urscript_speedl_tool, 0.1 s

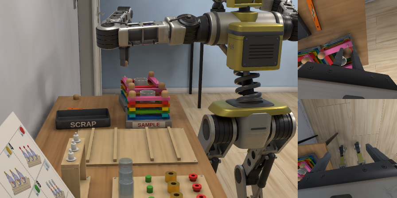R 323 266 1922, 0 100 0, 98 0 19, 110. L -103 336 1728, 0 100 0, 38 0 92, 25. Base. Camera 509, 0 28 96, 100 -1 0

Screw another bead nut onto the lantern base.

speedl(in_tool([0.000, 0.000, 0.000, 0.00, 0.00, 0.00]), a=5) # right
rq_move(0) # right
speedl(in_tool([-0.002, 0.003, 0.062, 0.00, 0.00, 0.00]), a=5) # left
rq_move(255) # left
set_base([0.000, 0.000, 0.00])
